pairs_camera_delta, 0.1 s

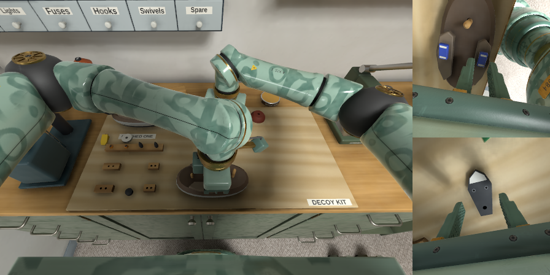R 54 -45 580, 0 59 81, 97 19 -14, 57. L 17 107 423, -1 60 80, 1 80 -60, 23. Base. Head 0 54. Camera 508, 0 -59 -81

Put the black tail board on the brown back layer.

R: position x=+0 y=+0 z=+0 | L: position x=-30 y=-5 z=-6 rotation rx=-0.1 ry=-2.2 rz=-3.0 grip=+10 | base forward=+0 left=+0 turn_left=+0.0 | head pan=+0.1 tilt=+0.0
